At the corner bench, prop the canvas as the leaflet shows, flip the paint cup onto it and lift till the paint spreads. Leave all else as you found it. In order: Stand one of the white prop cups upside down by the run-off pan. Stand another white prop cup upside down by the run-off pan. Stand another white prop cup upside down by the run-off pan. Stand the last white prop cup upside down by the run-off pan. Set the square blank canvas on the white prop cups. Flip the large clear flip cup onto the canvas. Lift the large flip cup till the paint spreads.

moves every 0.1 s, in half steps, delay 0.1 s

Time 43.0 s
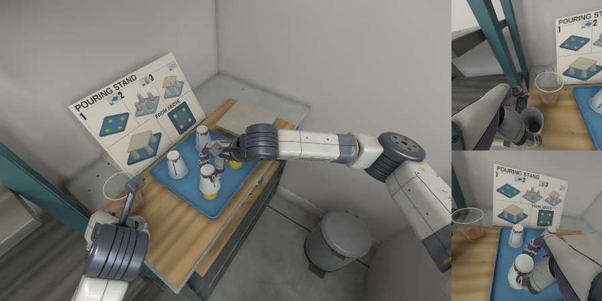C550 R489630339465592480452501588039t515518625i524572625m506573625r490542559l478541553e601601329 L442627299508591540598500480079t515500625i523406626m506406625r490460566l479461559e438622205

R498510501 L498514501
R499520503498500501500 L496528500
R499528503 L496542500498502501500
R499534503499500503500 L494546499
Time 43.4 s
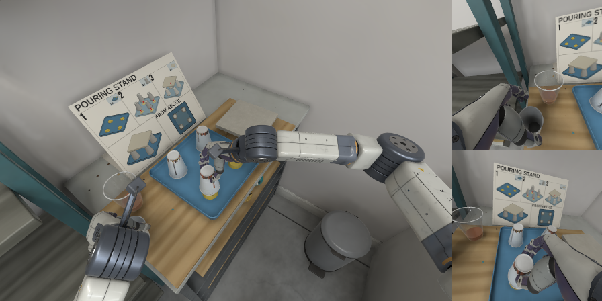C550 R489632339465591480452501588039t515518625i524572625m506573625r490542559l478541553e601603329 L441631299508591540598500480079t515500625i523406626m506406625r490460566l479461559e439624203

R500532500e506508498 L497546499e502514484
R502530499 L499540498
R500520500500500500500 L501532497
R500516500 L500522500
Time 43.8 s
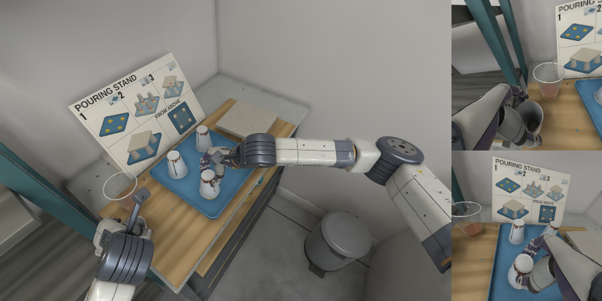C550 R489639339464591480452501587039t515518625i524572625m506573625r490542559l478541553e602605328 L441640299508592539598500479079t515500625i523406626m506406625r490460566l479461559e439627200

R498508501 L500512500
hold
hold
Rt499507499i499497500m500498500 L499500503
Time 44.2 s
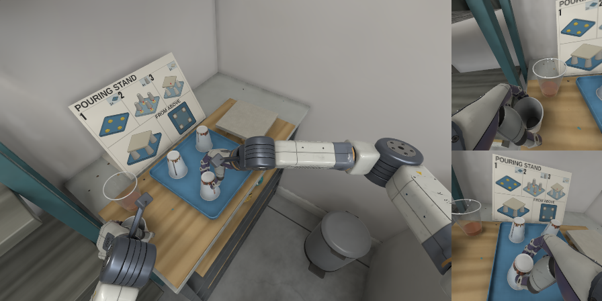C550 R489640339464591479452501587039t516518625i524572626m506572625r490542559l478541553e602605328 L441642299508592539598501479079t515500625i523406626m506406625r490460566l479461559e440628200

hold
Rt499503500i500498500m500499500 Lt500497499i500503499m500505500
Rt501500500i501500500m500500499
Rt500498500i500502500m500502500 Lt500496500i500504500m500505500
Rt500496500i500505500m500505500 Lt499494500i500506500m500505500
Rt499490499i500512499m500511500r500500502l500500501 Lt499494500i500506500m500505500
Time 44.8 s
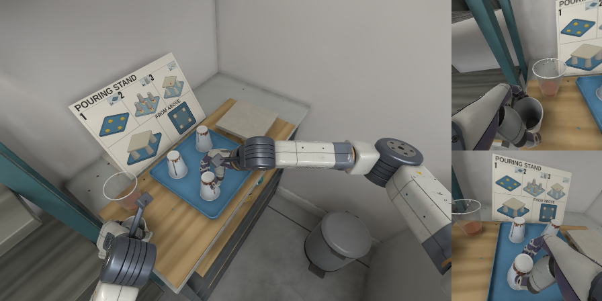C550 R489640339464591479452501588043t516516625i524574626m507573625r490542559l478541553e602605328 L441642299508592539598501479071t516497624i523410625m506411625r490460566l479461559e440628200

Rt499489499i500513499m500513500r500500503l500499504 Li500505500m500505500
Rt499493500r500501503 Lt500495500i500505500m500505500
Ri500504500r500500502l501499503 Lt500495500i500506500m500505500
Rr500500502l501499503 Lt500495500m500505500
